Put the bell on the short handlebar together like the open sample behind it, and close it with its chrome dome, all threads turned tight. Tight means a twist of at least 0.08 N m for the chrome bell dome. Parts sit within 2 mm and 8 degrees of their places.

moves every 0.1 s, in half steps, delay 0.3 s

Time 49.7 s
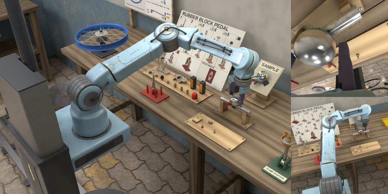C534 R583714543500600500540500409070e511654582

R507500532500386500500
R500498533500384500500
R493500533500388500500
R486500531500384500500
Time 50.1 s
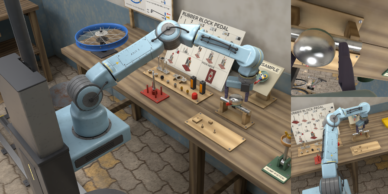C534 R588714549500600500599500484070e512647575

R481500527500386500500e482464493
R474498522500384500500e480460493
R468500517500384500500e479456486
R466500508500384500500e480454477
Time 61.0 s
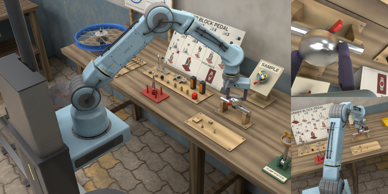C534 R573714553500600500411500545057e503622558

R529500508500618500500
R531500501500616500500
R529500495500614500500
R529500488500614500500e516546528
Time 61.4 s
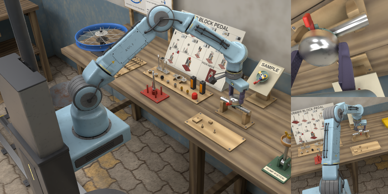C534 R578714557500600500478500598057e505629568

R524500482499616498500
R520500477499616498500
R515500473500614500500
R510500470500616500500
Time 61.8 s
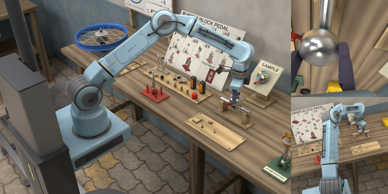C534 R584714556499600500562500579057e508639574

R502500470498614501500
R497500470498614501500e506536521
R489502473498616501500
R483502475498614501500
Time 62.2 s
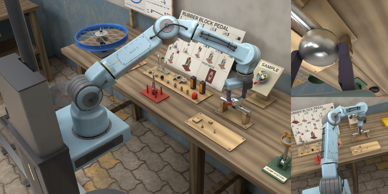C534 R586714551500600501600500503057e511646576

R479502479498616501500
R475502484500614503500
R473502491500614503500e494540535
R472502496498616501500
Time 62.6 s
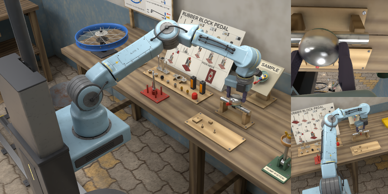C534 R584714545501600500565500424057e511652582

R470502503501616502500
R469502509500620500500
R477500513498596501500
R485498509500568503500e495534519
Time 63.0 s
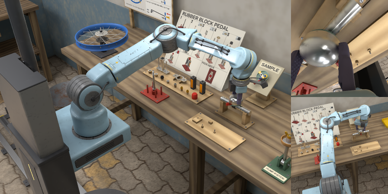C534 R579714544500600500485500401058e509660589

R492498509500544500490e497524512
R495500506500526500490
R498500504500514500490
hold
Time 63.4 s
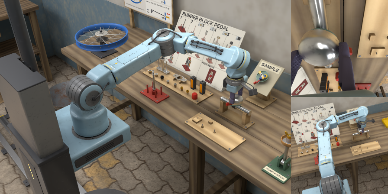C534 R574714546500600500431500428058e508667594

hold
R500500500500502500504
hold
hold
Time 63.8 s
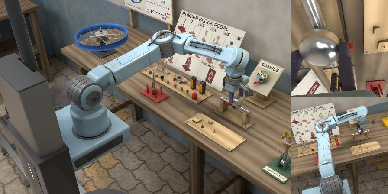C534 R574714546500600500425500434056e508668594

R498500501500510500500
R496500505500520500500
R495500506500530500500
R495500506501536502500
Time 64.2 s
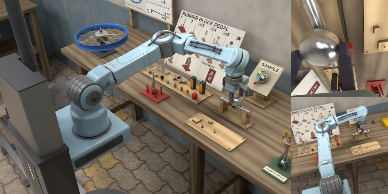C534 R574714546500600500424500435056e508668594

R496500505501526502500
hold
hold
hold
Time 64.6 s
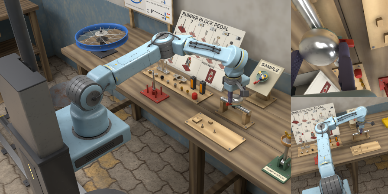C534 R573714548500600500412500452057e507670596

R500500500500504500510
R500500500500502500509
hold
hold
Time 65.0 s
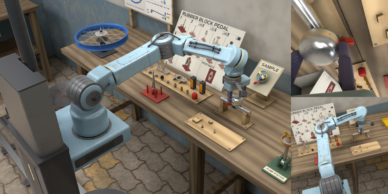C534 R573714548500600500411500454057e507671596

R500492500500502500506
R499478498
R499456498
R499434498
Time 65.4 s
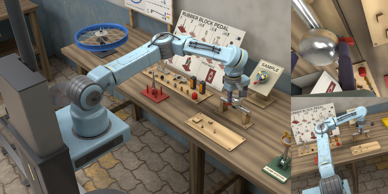C534 R573714548500600500411500455067e507670596

R500422500
R501420502e496454485
R503430500e500474487
R503452500e503488490
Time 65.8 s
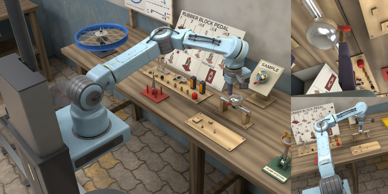C534 R573703548500600500411500455072e506664594

R500474500
R500488500
hold
hold
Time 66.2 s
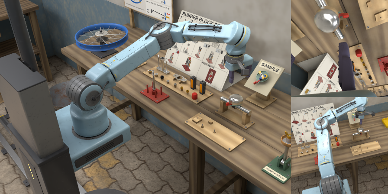C534 R573689548500600500411500455072e506656591

hold
hold
hold
hold
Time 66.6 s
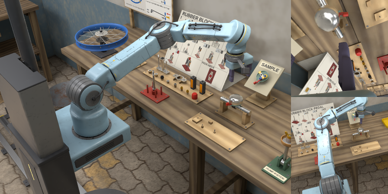C534 R573689548500600500411500455072e506656591

hold
hold
hold
hold
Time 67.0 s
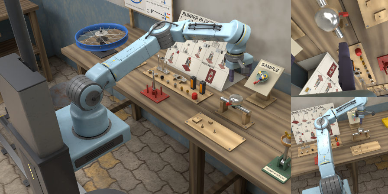C534 R573689548500600500411500455072e506656591

hold
hold
hold
hold
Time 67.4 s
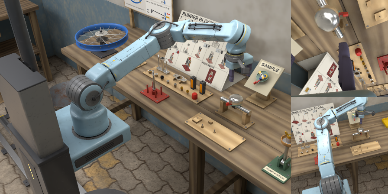C534 R573689548500600500411500455072e506656591

done
